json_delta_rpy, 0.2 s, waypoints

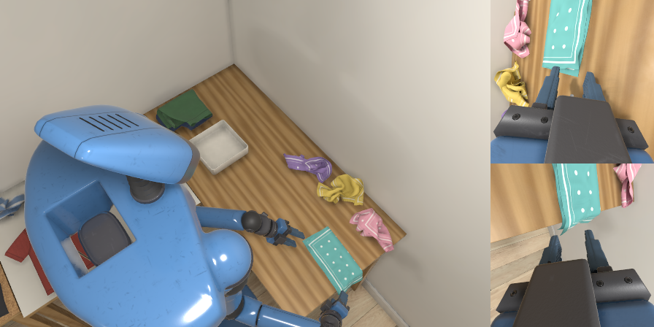R 399 -385 850, 68 31 -67, 72 -7 70, 40. L 426 -122 852, 57 -52 -63, -71 7 -70, 40. Base. Camera -26 -515 2378, 28 44 -85, 80 -60 -5

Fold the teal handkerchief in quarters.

{"right": {"position": {"x": 1.6, "y": -1.2, "z": 0.0}, "rotation": {"roll": -0.1, "pitch": 0.6, "yaw": 0.2}}, "left": {"position": {"x": 1.2, "y": 1.6, "z": 0.0}, "rotation": {"roll": -0.1, "pitch": 0.3, "yaw": 0.0}}, "base": {"forward": 0.1, "left": 0.2, "turn_left": 0.0}}
